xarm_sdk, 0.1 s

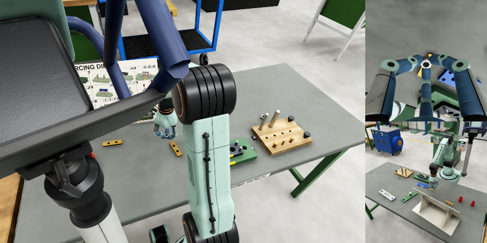R 397 -9 68, 1 1 -100, 9 -100 -1, 15, tips 0 -16 146, 14 7 146, -13 8 146. Base. Camera -158 139 759, 64 -25 -73, -33 -94 3
arm.set_servo_cartesian([397.5, -8.8, 68.1, -179.6, -0.6, 5.1])
arm.set_gripper_position(90)
arm.move_thumb(0.0, -15.5, 146.4)
arm.move_index(13.7, 7.5, 146.1)
arm.move_middle(-13.3, 7.8, 146.2)
base.move(0.0, 0.0, 0.0)

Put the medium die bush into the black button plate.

arm.set_servo_cartesian([397.7, -8.6, 68.1, -179.6, -0.6, 5.1])
arm.set_gripper_position(4)
arm.move_thumb(0.0, -4.7, 141.4)
arm.move_index(2.2, -0.1, 139.9)
arm.move_middle(-0.4, 0.5, 138.3)
base.move(-15.3, -28.1, 0.0)
